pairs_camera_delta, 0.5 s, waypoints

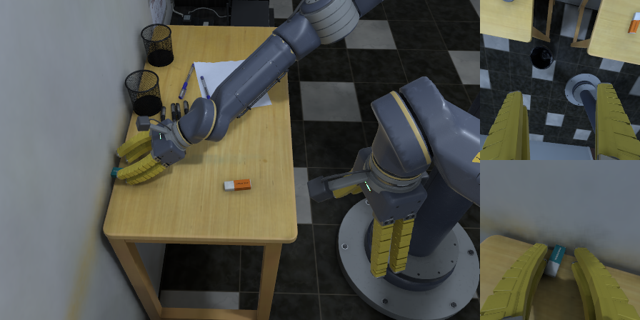R -272 16 985, -85 43 29, -19 -77 61, 44. L 192 107 648, 0 62 79, -26 -76 59, 110. Camera 809, 0 -62 -79

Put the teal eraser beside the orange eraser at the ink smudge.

R: position x=+1 y=+0 z=+1 rotation rx=+0.1 ry=+0.1 rz=+0.1 grip=-28 | L: position x=+0 y=+0 z=+0
